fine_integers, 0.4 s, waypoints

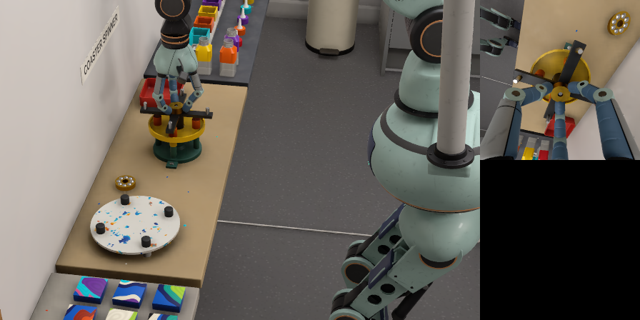R 503 117 921, 0 1 -100, 100 0 0, 27, tips 0 -22 146, 20 12 147, -18 10 146. Base. Camera -41 1542 1840, 22 -79 -57, -96 -28 2
50290,11734,92142,-22221,-22184,-133,2743,0,-2166,14649,1955,1166,14698,-1794,1038,14644,0,0,0

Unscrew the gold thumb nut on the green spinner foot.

50256,11887,92152,-21986,-22527,-166,983,0,-566,13848,-211,-112,13426,89,-115,13477,-14,-7,0
